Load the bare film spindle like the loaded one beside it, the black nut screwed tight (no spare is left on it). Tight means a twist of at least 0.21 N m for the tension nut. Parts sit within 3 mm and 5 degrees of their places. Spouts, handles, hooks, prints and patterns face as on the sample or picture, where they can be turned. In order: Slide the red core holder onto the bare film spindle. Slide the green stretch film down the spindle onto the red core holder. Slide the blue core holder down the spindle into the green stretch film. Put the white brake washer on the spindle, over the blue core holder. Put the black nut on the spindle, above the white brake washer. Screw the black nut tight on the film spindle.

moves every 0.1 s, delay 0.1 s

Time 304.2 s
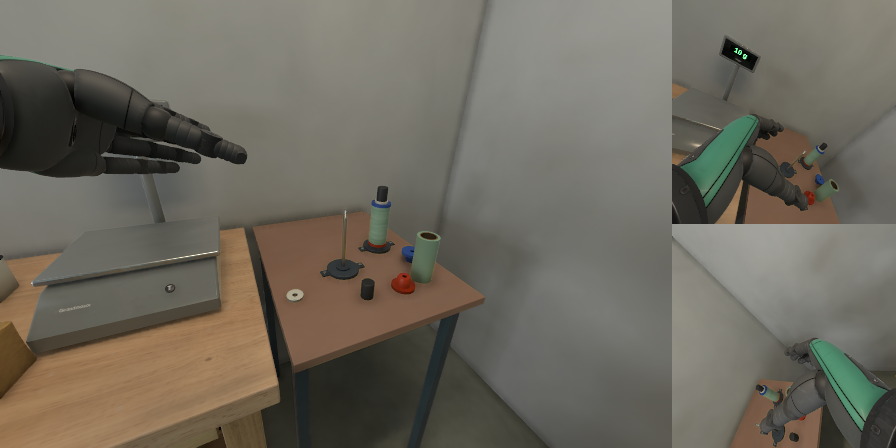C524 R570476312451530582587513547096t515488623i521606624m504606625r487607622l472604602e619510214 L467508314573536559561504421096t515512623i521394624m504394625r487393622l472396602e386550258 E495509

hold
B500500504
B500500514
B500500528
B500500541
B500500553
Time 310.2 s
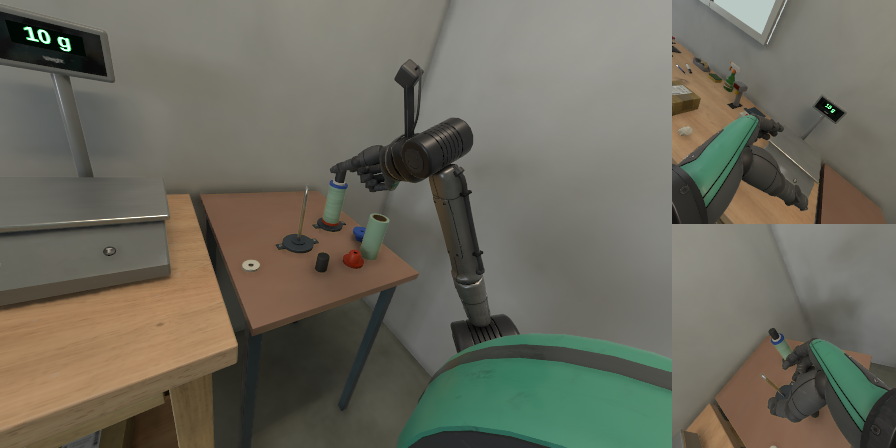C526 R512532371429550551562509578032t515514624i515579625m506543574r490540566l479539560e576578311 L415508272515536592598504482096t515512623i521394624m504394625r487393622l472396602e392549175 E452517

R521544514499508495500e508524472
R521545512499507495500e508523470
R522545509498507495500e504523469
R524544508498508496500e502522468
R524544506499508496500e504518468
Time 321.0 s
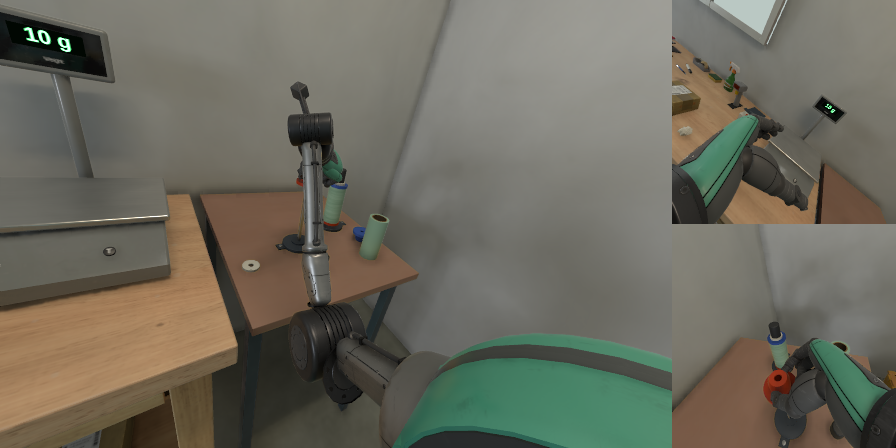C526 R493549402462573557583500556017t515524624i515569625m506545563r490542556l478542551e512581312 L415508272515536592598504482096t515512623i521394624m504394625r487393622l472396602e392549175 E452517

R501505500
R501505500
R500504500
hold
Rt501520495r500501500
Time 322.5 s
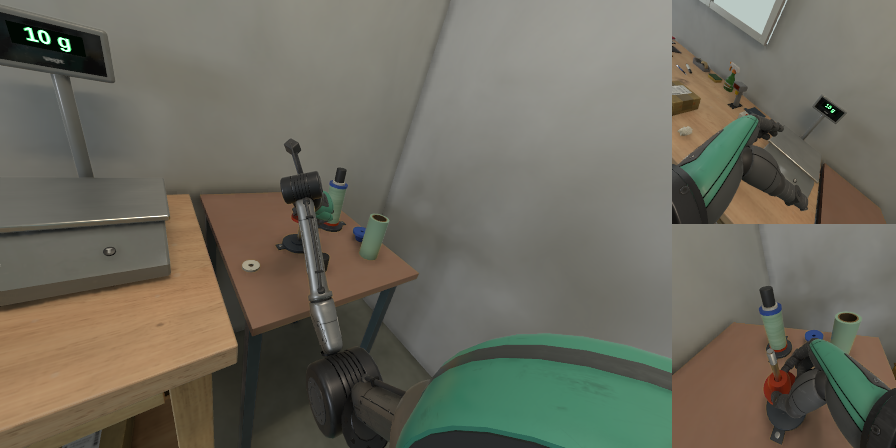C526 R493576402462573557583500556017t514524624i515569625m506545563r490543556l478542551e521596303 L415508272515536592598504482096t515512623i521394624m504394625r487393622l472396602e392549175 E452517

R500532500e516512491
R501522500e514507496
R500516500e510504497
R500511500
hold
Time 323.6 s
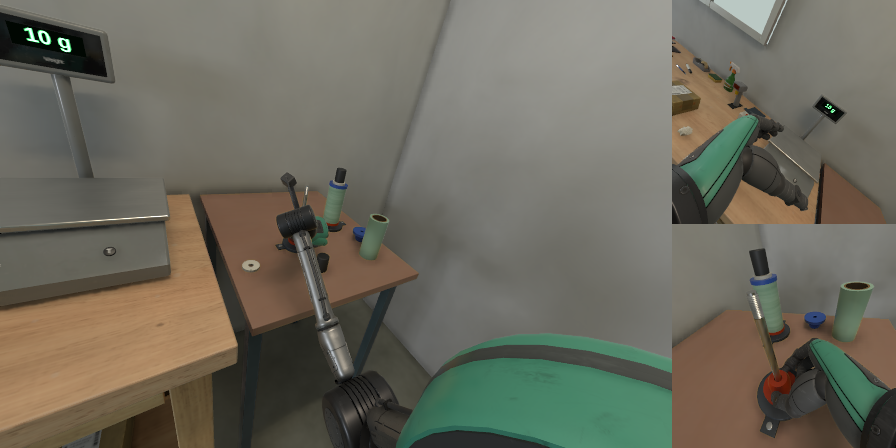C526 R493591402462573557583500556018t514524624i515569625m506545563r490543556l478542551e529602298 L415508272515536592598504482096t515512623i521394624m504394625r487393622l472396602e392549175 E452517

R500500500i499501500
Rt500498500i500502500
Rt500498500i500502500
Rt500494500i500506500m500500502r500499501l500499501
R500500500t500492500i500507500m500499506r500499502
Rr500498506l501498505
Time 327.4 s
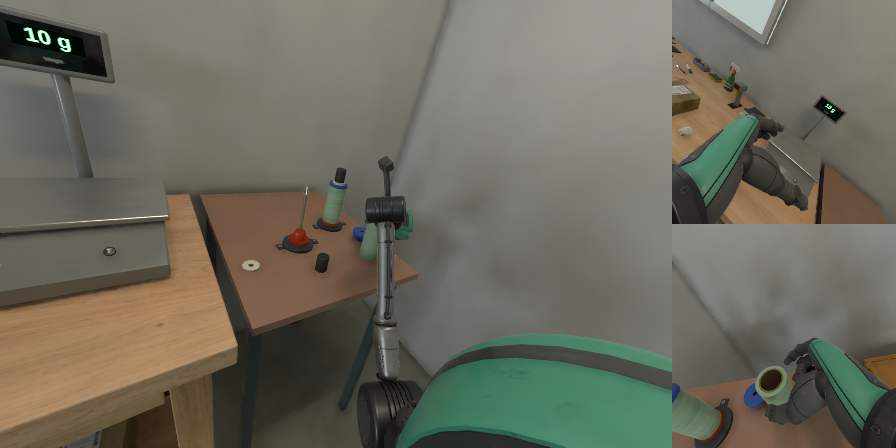C526 R547570400481562576597500524045t515506624i515588625m506544574r490540566l478539559e541603298 L415508272515536592598504482096t515512623i521394624m504394625r487393622l472396602e392549175 E452517

R499503504t500505500i500494500
R500501501t500505500i500494500
Ri500495500
Rt500504500i500500501
Rt500502500i500497500
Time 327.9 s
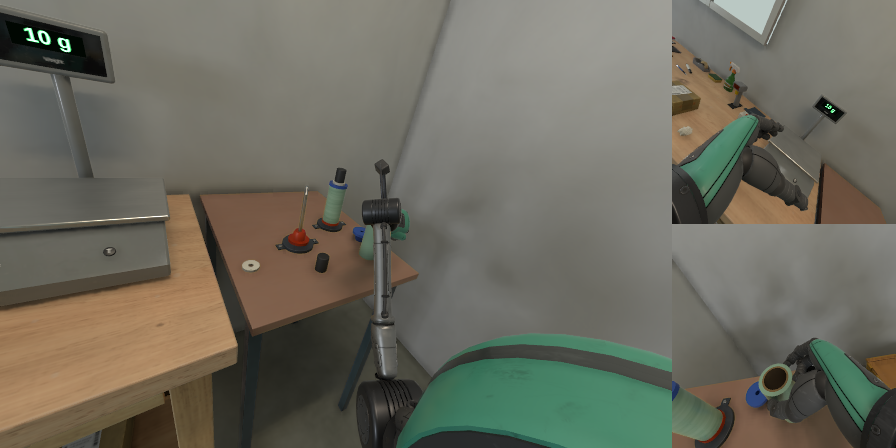C526 R546572402481562576597500524034t515513624i515580625m506544574r490540566l478539559e541603299 L415508272515536592598504482096t515512623i521394624m504394625r487393622l472396602e392549175 E452517

Rt500509500i501489499m500500498r500501498l501500498
Rt501516498i502481497m500500497r500500497
Rt501518498i502481497m500500497l501500497
Rt501520497i502480497m500500497r500500497
R500499500i502480496m500500497r500500497l500500498
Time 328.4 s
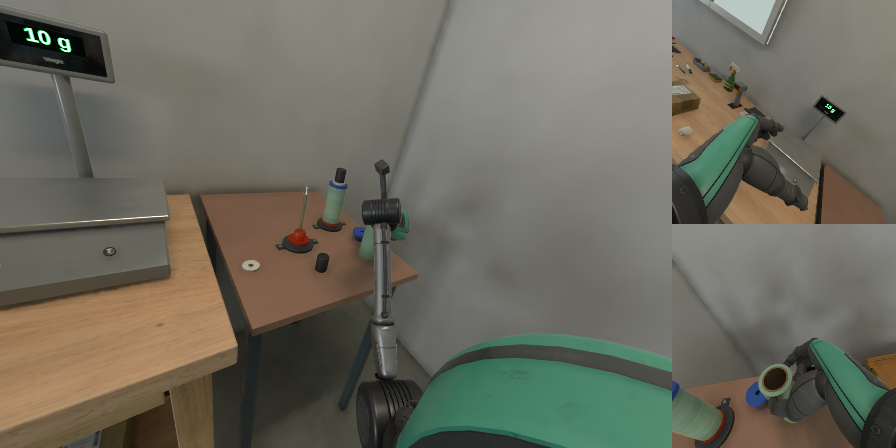C526 R546572402481562576597500524032t515514624i515578625m506544571r490540563l479539557e541603299 L415508272515536592598504482096t515512623i521394624m504394625r487393622l472396602e392549175 E452517

Rm500500497r500500497l500500498
Rm500500497r500500497l500500498
R500498500
R500491500m500500497r500501497l500501498
R499482500e501494510
R494473499501498500500m500500497l500501498e500489515
R489466499500495500500e496486519
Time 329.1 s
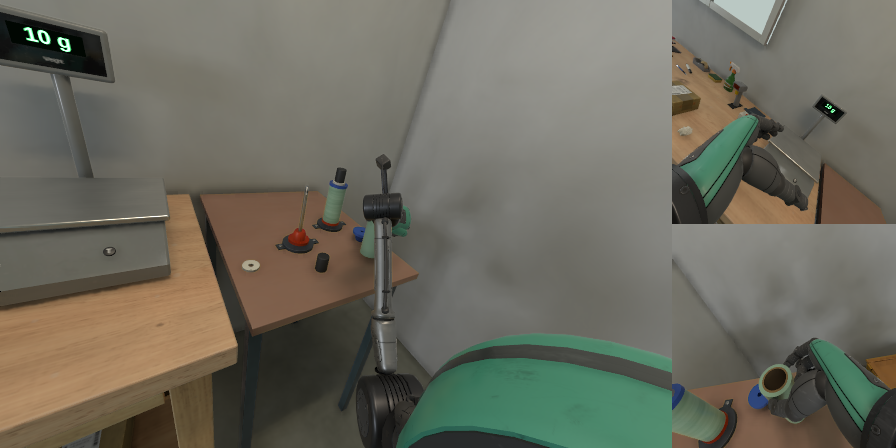C526 R546568403481562576597500524032t514514625i515577625m506544565r490540558l478540553e541601301 L415508272515536592598504482096t515512623i521394624m504394625r487393622l472396602e392549175 E452517

R482460498500494500500t502521497m500501498r500501499l500501498e492481523
R478457498500494500500e490477525
R474456499500493500500e488474524
R472457499500493500500r499502499e486473522
R471459498500493500500e485472520
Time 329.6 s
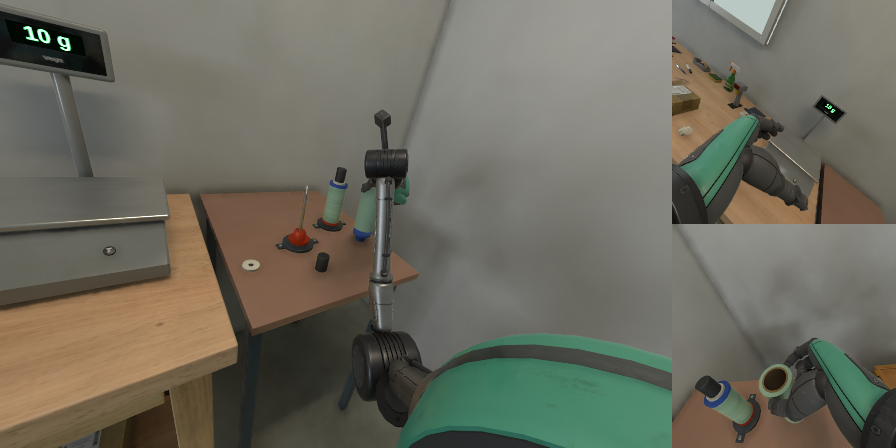C526 R535547402473562574594500534032t514514625i515577625m506545563r490541557l478542551e537590313 L415508272515536592598504482096t515512623i521394624m504394625r487393622l472396602e392549175 E452517

R469461498500493500500e484472518
R466463499501493500500
R463467498501493500500
R459472498500493501500
R457478498500493501500
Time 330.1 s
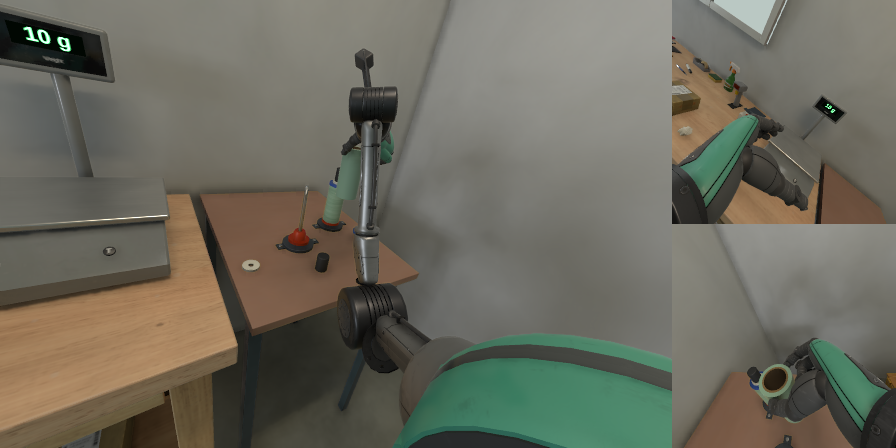C526 R517527402464562570589500546032t514514625i515577625m506545563r490543556l478542551e527575322 L415508272515536592598504482096t515512623i521394624m504394625r487393622l472396602e392549175 E452517

R459489498501494500500
R463500498501495500500
R473506499500496500500
R485507499500497501500
R493505499
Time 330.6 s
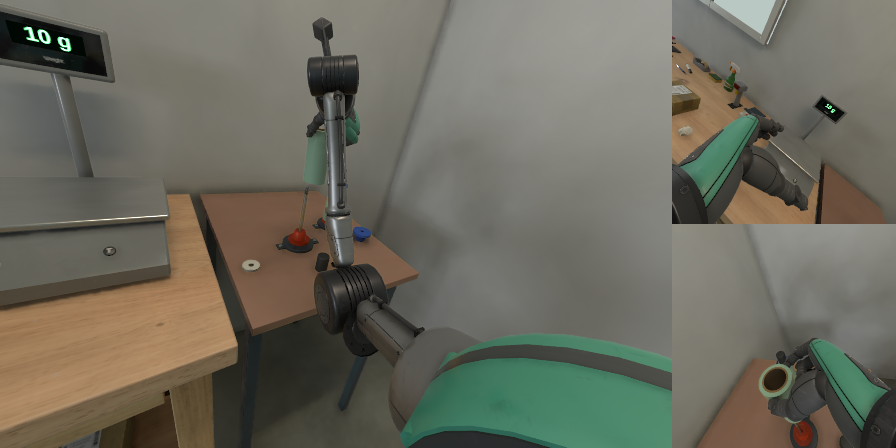C526 R496523401457562566584500555032t514514625i515577625m506545563r490543556l478542551e518569322 L415508272515536592598504482096t515512623i521394624m504394625r487393622l472396602e392549175 E452517

hold
Rt503521496
hold
hold
R501508500
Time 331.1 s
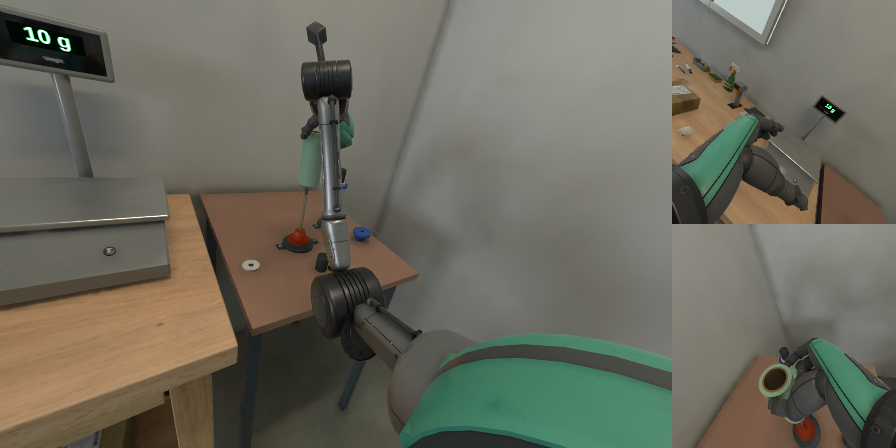C526 R494524401456561565583500556032t515514625i515577625m506545563r490543556l478542551e517570321 L415508272515536592598504482096t515512623i521394624m504394625r487393622l472396602e392549175 E452517

R501519500501500501500
R501531500e511527490
R501540500501500501500e514531486
R501545500e514533482
R500546500e513531480
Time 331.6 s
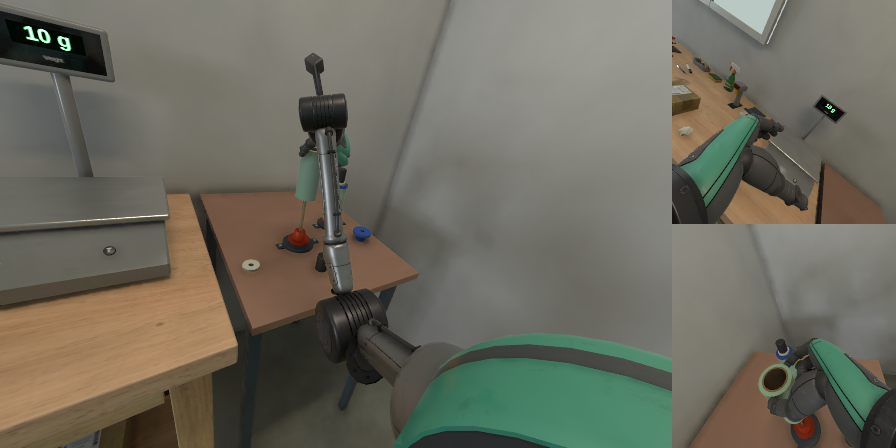C526 R495537401455560566583501556032t515514624i515577625m506545563r490543556l478542551e521580317 L415508272515536592598504482096t515512623i521394624m504394625r487393622l472396602e392549175 E452517

R500542500e512526481
R500535500e511521484
R501527500
R501520499
R500514499
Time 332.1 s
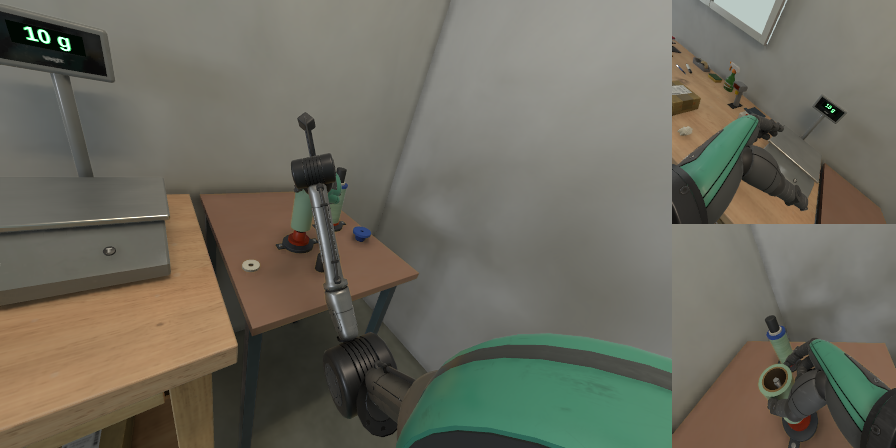C526 R495558402455560566583501556032t515514624i515577625m506545563r490543556l478542551e527594308 L415508272515536592598504482096t515512623i521394624m504394625r487393622l472396602e392549175 E452517

R500512499
R500511500
R500513500t500520497
R499516501
R499515501
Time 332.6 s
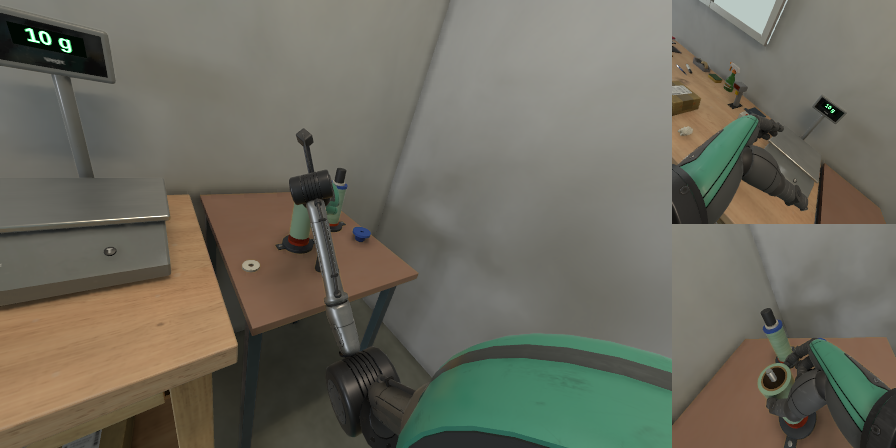C526 R495564402455559567583500556032t517514624i515578625m506545563r490543556l478542551e529597305 L415508272515536592598504482096t515512623i521394624m504394625r487393622l472396602e392549176 E452517

R499511501
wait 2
Rt498520497
Rt498515498i501486498
R499502501t499505500i500495500
R499500501t500499500i500501500
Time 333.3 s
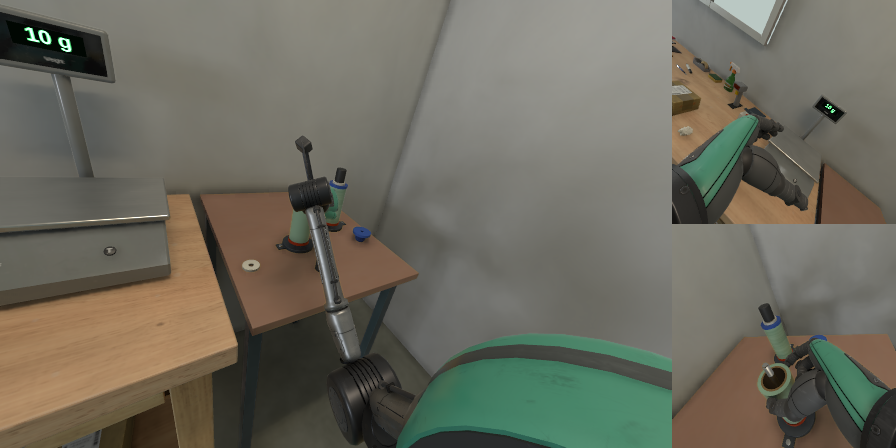C526 R495567401455559567583500556032t517514625i516577625m506545563r490543556l478542551e529598303 L415508272515536592598504482096t515512623i521394624m504394625r487393622l472396602e392549176 E452517

R499500501t500499500i500501500
R500500501t500499500i500502500
Rt500498500i500502500
Rt500495500i500506500m500500502r500499501l500499501
Rt499491500i500509500m500499506r500499502
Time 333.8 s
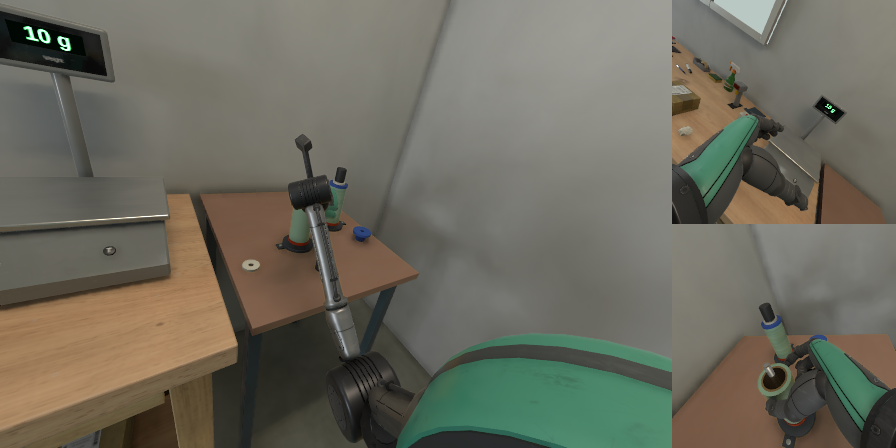C526 R495567401455560566583501556036t517511625i515580625m506545563r490543556l478542551e529598303 L415507272515536592598504482096t515512623i521394624m504394625r487393622l472396602e392549175 E452517

Rt499494500r500498506l501498505
Rt499497500m500500506r500499504l501499504
R501498499t499498500i500503500m500500506r500497504l501498504
R505494493r500498503l500499505
R510489488500501501500m500500503r500499503
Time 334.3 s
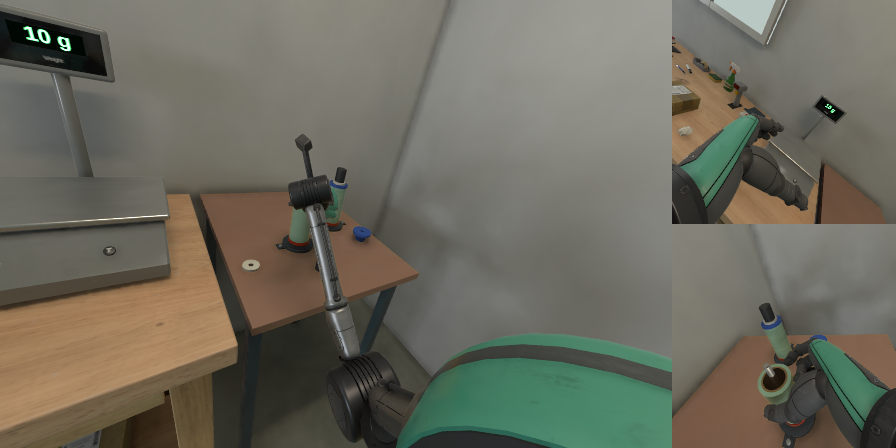C526 R495567401455560566583501556048t516504625i515589625m506544571r490540561l479539555e529598303 L415507272515536592598504482096t515512623i521394624m504394625r487393622l472396602e392549175 E452517

R521489486500503501500
R531492489501506500500m500500501r500501502e513504497
R540503498501508500500e519506496
R545513508500509500500
R546520516500509500500r500500501
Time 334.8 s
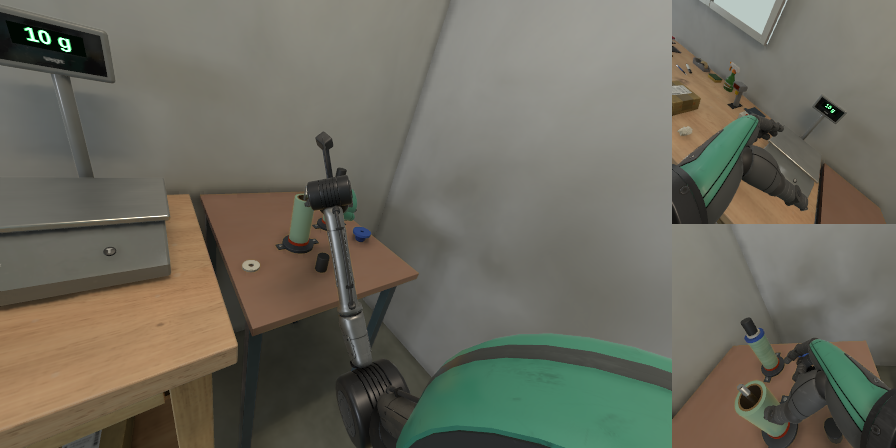C526 R508564397460559570587501549050t515502625i515591625m506544574r490540565l478539560e534600302 L415508272515536592598504482096t515512623i521394624m504394625r487393622l472396602e392549175 E452517

R543523519501509500500
R541526521501509500500
R540526521501510500500e515503496
R538525520501509500500
R533522518501508499500
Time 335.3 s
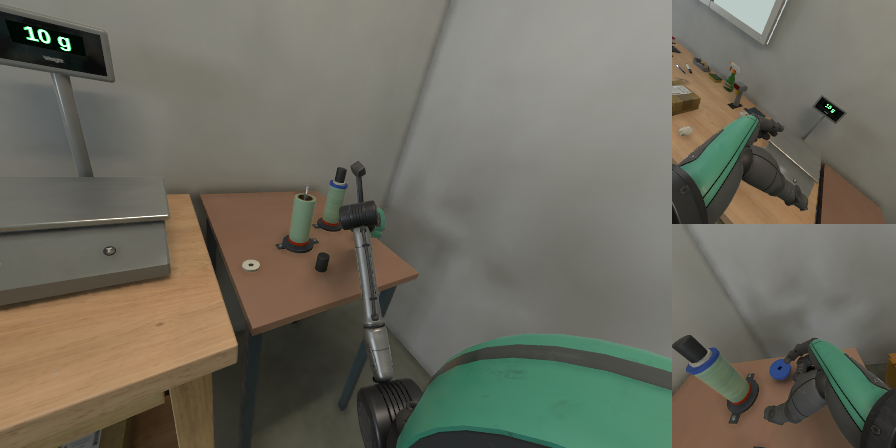C526 R530575405471558576594501535050t515502625i515591625m506544574r490540566l478539560e543603298 L415507272515536592598504482096t515512623i521394624m504394625r487393622l472396602e392549175 E452517

R524517512501506499500
R515511507500504500500
R508505503
R503501501
hold
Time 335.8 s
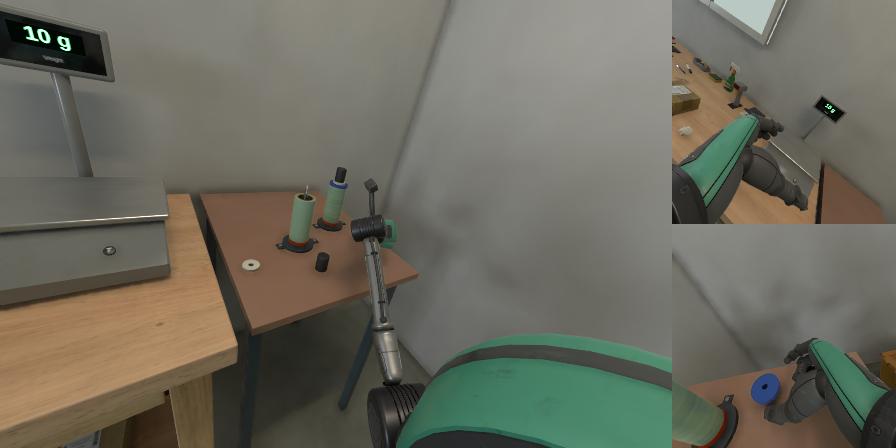C526 R545584412480558579597500524050t515502625i515591625m506544574r490540566l478539560e545603297 L415507272515536592598504482096t515512623i521394624m504394625r487393622l472396602e392549175 E452517

hold
R498503505
R497507510
R497510514
R496511515
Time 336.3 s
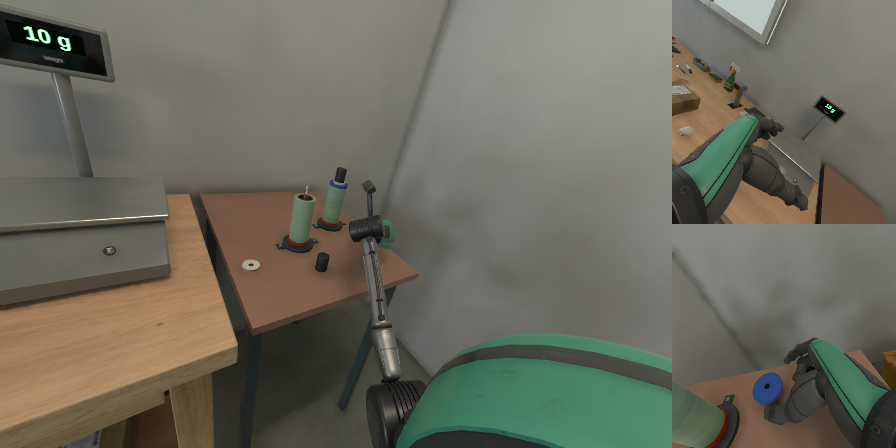C526 R544587415480558579597500524050t515502625i515591625m506544574r490540566l478539560e545603298 L415507272515536592598504482096t515512623i521394624m504394625r487393622l472396602e392549175 E452517

R496510514
R497509512t500501500i500497500
R498507510t500503500i500495500
R498505509
R499503505t500504500i500495500
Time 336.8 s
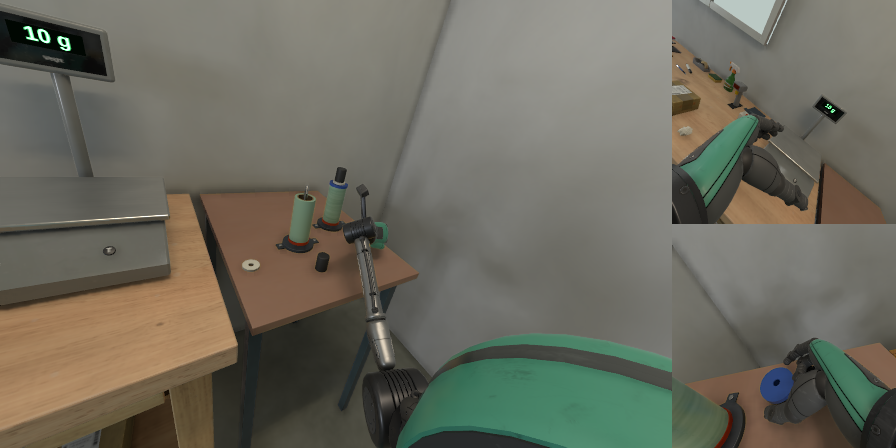C526 R542591422480558579597500524048t515503625i515588625m506544574r490540566l478539560e543600302 L415507272515536592598504482096t515512623i521394624m504394625r487393622l472396602e392549175 E452517

Rt500503500i500495500
R500500499t500503500i500495500
Rt500503500i500495500
Rt500503500i500495500
Rt500503500i500495500
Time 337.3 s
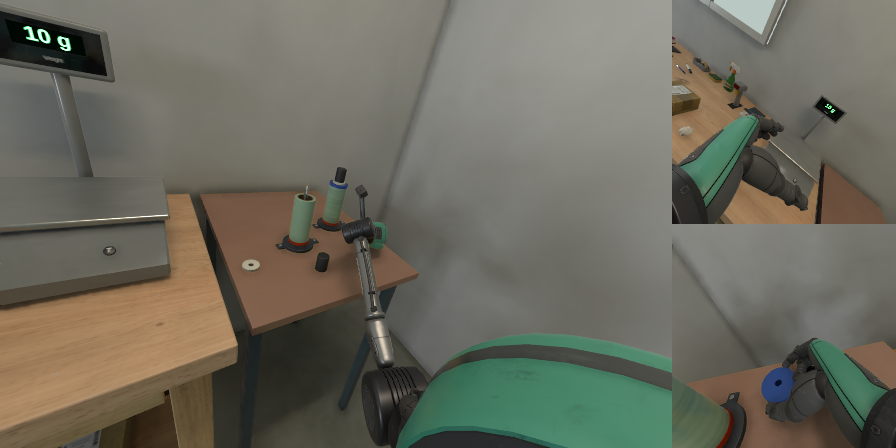C526 R542592423480558579597500524038t515508625i515580626m506544574r490540566l478539560e543600302 L415507272515536592598504482096t515512623i521394624m504394625r487393622l472396602e392549175 E452517

hold
Rt500514499i501486498m500500498r500501498l501501498
Rt501526497i502476495m500500497r500500497
Rt502529495i503473493m500500497l501501497
Rt502531494i503471492m500500497r500500497
Ri503470492m500500497r500500497l501500498
R500498500m500500497l500500498
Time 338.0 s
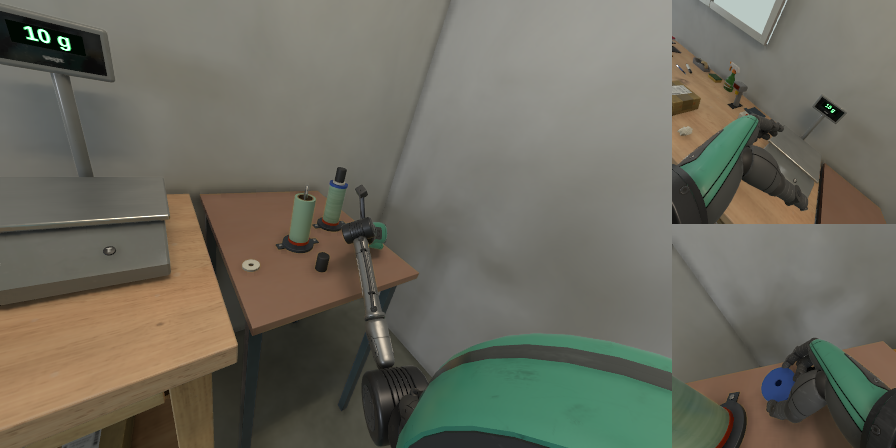C526 R542592423480558579597500524035t515511624i515578625m506544570r490540562l479540556e543600302 L415507272515536592598504482096t515512623i521394624m504394625r487393622l472396602e392549175 E452517

R500492500m500500497r500500497l500500498e503497503
R499484500501499500500
R495476497501496500500m500500497r500501497l500501498
R489471494500493500500
R482465491500490500500t501530494m500500497r500501498l500501498
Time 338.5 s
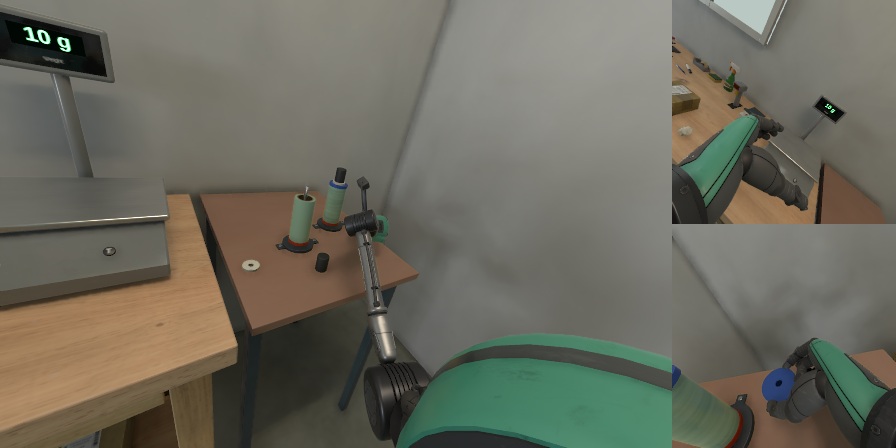C526 R540585422477557579596500528035t515511624i514577625m506544566r490540558l478540553e543599303 L415508272515536592598504482096t515512623i521394624m504394625r487393622l472396602e392549175 E452517

R477462489500487500500
R474461488500486500500e500493509
R473461487500486500500m500501499r500501499l500501499e499491511
R472462486500486500500e497490511
R470463486500486500500
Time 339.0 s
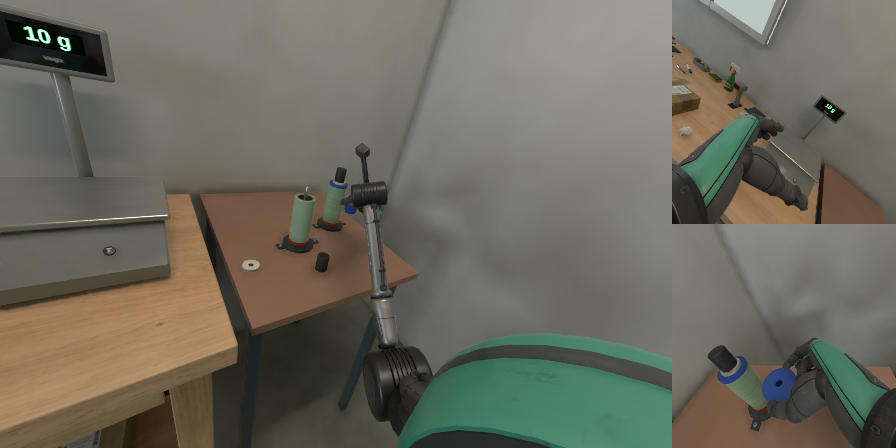C526 R526564416459557571586500550035t515511624i514577625m506544563r490541557l478542552e543595308 L415508272515536592598504482096t515512623i521394624m504394625r487393622l472396602e392549175 E452517

R470465486500486500500i505470492r499502499
R469467486500486500500
R467469485500486500500
R465473484500487500500
R466482484500488500500
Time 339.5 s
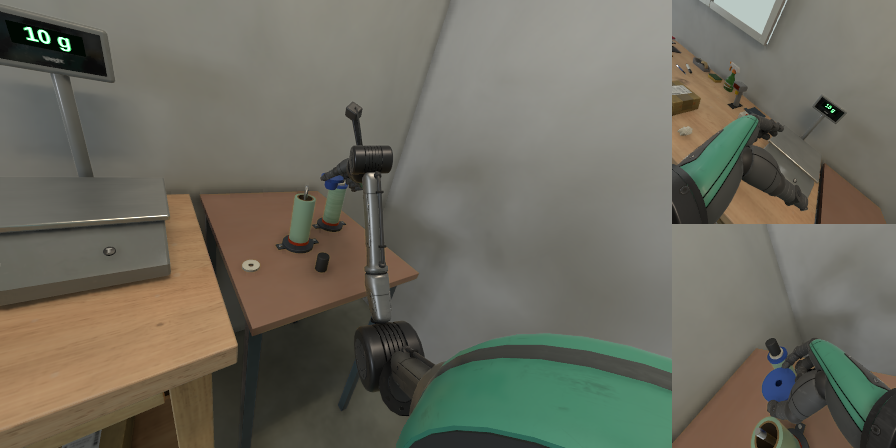C526 R508546408442557558571500571035t514511624i515577625m506545563r490543556l478542551e538589314 L415508272515536592598504482096t515512623i521394624m504394625r487393622l472396602e392549175 E452517

R469492486500489500500
R477501490500492501500
R486505493500495501500
R493505497500497500500
R498501499
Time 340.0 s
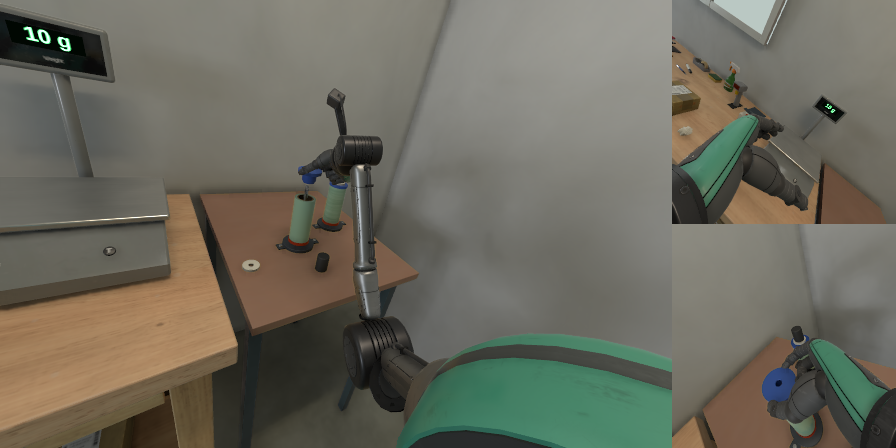C526 R494545402434557549559500581035t514511624i515577625m506545563r490543556l478542551e533588315 L415508272515536592598504482096t515512623i521394624m504394625r487393622l472396602e392549175 E452517

hold
hold
R501501500e504500501
R502503501
R502504502
R501504502
